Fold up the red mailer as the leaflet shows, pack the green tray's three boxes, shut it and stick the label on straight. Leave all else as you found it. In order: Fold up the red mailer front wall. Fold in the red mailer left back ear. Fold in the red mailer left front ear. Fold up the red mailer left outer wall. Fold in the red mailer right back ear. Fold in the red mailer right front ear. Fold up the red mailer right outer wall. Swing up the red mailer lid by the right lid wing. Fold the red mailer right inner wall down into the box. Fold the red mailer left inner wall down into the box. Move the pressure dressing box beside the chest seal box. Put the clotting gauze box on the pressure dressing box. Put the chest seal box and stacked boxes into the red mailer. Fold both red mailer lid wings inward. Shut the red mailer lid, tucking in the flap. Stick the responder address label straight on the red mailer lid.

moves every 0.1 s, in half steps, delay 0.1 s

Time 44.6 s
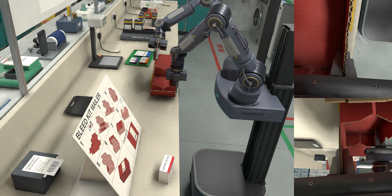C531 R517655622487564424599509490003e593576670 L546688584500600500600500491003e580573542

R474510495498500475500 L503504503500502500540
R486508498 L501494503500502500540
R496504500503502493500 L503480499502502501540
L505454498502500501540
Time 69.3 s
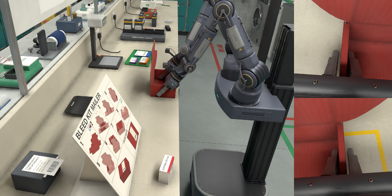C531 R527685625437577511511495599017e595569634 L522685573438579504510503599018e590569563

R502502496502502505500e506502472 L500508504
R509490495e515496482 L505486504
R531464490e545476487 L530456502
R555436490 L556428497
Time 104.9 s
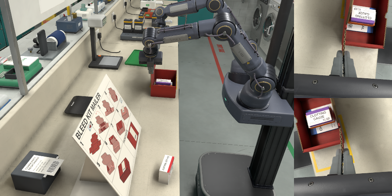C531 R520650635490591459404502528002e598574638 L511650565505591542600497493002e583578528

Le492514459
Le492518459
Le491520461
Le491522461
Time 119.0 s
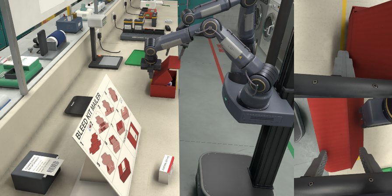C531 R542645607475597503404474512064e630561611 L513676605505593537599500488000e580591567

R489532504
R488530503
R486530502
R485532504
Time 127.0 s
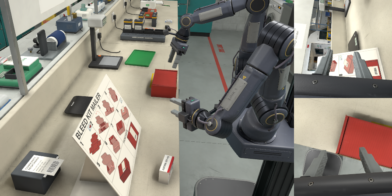C531 R536643571474596495477499597064e623557556 L529641469445517582514598489040e599564441

B512571500
B512571499
B512571499
B511568500
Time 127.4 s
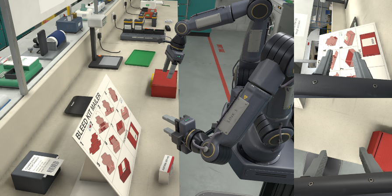C531 R528643540474596495477499597064e614557525 L520641439445517582514598489040e590564410

B511565500
B510563500
B510559499
B509554500
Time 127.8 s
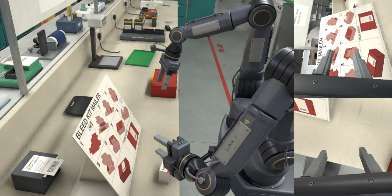C531 R520643513474596495477499597064e606557498 L512641412445517582514598489040e582564383

B508550500
B507543500
B506537499
B505532500
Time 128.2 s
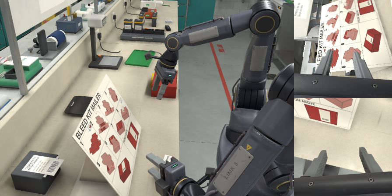C531 R515642493474596495477499597064e600557477 L507641392445517582514598489040e577564362

B504526500
B503518500
B502512500
hold
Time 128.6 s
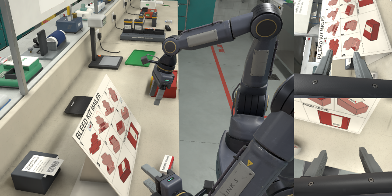C531 R512643483474596495477499597064e597557466 L504641382445517582514598489040e573564351

hold
hold
hold
hold
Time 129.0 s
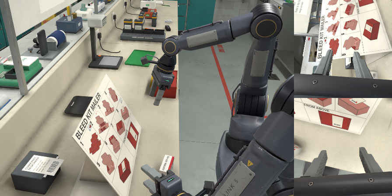C531 R512643483474596495478499597064e597557464 L504641382445517582514598489040e573564349

hold
hold
hold
L461504504498500495500
L417510509498500490500
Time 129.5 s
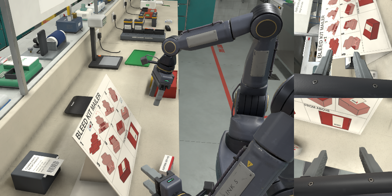C531 R512643483474596495477499597064e597557464 L503641381445518582515598489040e573564349

L400514512499500488500
L401514510497500488500
L401512510497500488500
L401512510497498488500
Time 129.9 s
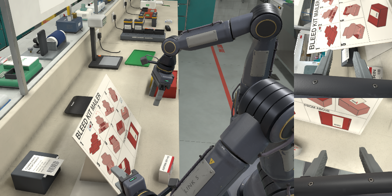C531 R512643483474596495477499597064e597557464 L481644383447524582523596487040e560568351

L398512511497498488500
L400512512499498488500
L400514512499498488500
L402514513497498488500
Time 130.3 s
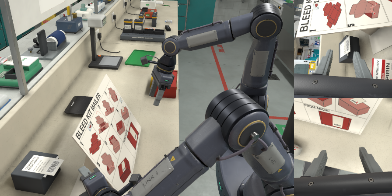C531 R512643483474596495477499597064e597557464 L459648385450530581532594485040e546576355

L404518523497500488500
L414526536497500488500
L432536557
L456540572499498497500
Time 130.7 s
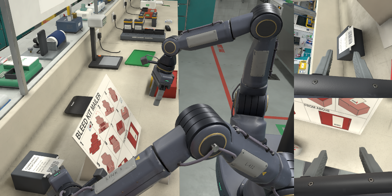C531 R512643483474596495477499597064e597557464 L440653391453536580541590483040e533588360

L476546588
L491544584
L498528554
L502510521
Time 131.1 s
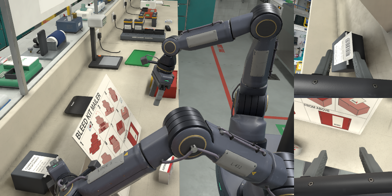C531 R512643483474596495477499597064e597557464 L435662408453537580541590483040e526594368

hold
hold
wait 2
L503496499
L503496497
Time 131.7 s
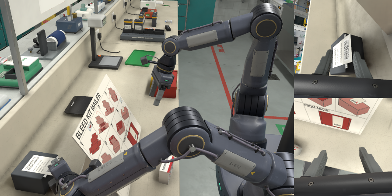C531 R512643483474596495477499597064e597557464 L435663409453537580541590483040e526595369

hold
hold
hold
L502508510
L501518518
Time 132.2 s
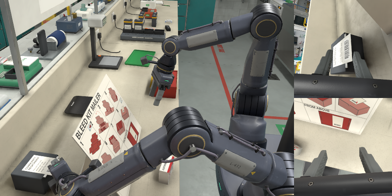C531 R512643483474596495477499597064e597557464 L435662408452537580541590483040e526595369

L501524522
L498520519
L494518517
L486512516
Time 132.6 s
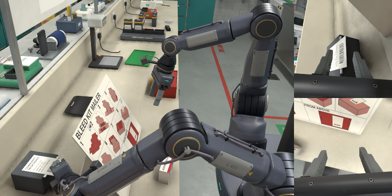C531 R512643483474596495477499597064e597557464 L434668412453537580541590483040e524597370

L479506512
L476502509500500500496
L485500504
hold
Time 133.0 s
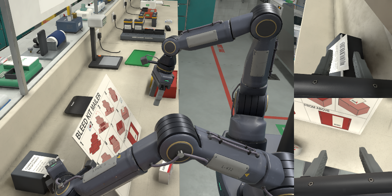C531 R512643483474596495477499597064e597557464 L429669415453537580541589483040e521602372

L502496501
L502496501500500500496
hold
L502500501500500500496
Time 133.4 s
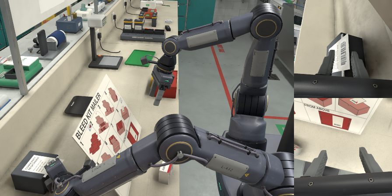C531 R512643483474596495477499597064e597557464 L429669415453537580542589483032e521602372

hold
L502498501500500500496
hold
L503498499499500502496
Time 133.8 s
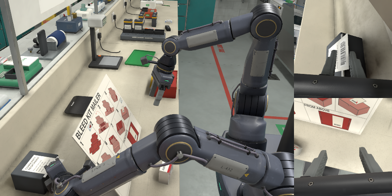C531 R512643483474596495477499597064e597557464 L429669415453537580542589484024e521603372

hold
L502498501500500500496
hold
L504498502500500500496
